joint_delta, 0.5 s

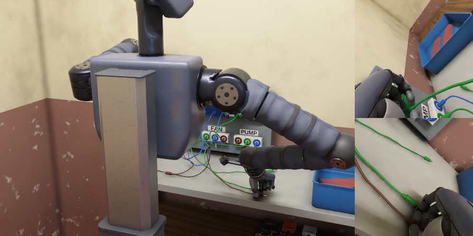R joints 2 66 -58 132 -8 -72 86, 328 -279 -5, 2 -9 -100, 99 -16 3, 0, tips 18 37 104, 19 57 107, 7 44 68, -10 40 60, -21 40 55. L joints 102 6 -128 72 14 20 73, 594 -139 207, 24 -34 -91, 5 94 -34, 6, tips 17 -32 106, 18 -62 108, 7 -44 70, -10 -42 62, -22 -40 56. Torso joints 761. Base. Camera -971 -456 673, 90 34 -28, 35 -94 -2

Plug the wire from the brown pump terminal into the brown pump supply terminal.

R536521531543573468466500t502513493i502485491m500500495r500501496l499501497 L498499500498500501499494t500495500i500509500m500500503r500501504l501501504 B500500500
